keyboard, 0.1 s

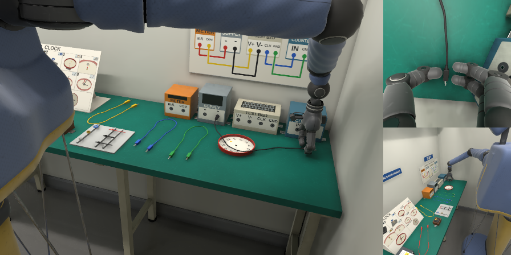R 490 651 1064, 5 100 5, 18 -6 98, 20, tips 0 -22 158, 15 20 160, -15 21 160. Base. Camera 660, 2 47 88, 100 -4 0

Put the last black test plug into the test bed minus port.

-
